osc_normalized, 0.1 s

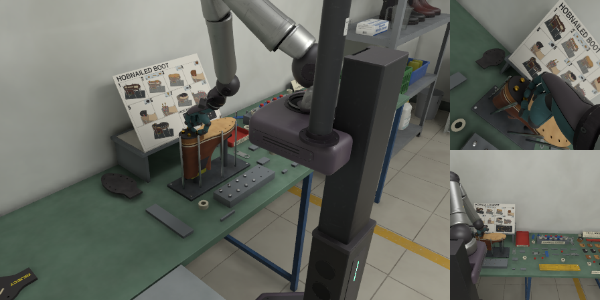R 475 47 232, 4 1 -100, 98 18 4, 2, tips 17 34 107, 19 56 108, 6 45 63, -10 43 56, -22 42 51. Base. Camera -424 847 846, 60 -63 -49, -73 -69 0

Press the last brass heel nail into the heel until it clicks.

[0.000, 0.000, 0.052, 0.000, 0.000, 0.000, 0.88, 0.000, -0.019, 0.007, 0.000, 0.012, 0.001, 0.000, 0.000, 0.000, 0.000, 0.000, 0.000, 0.000, 0.000, 0.000, 0.000, 0.000, 0.000]
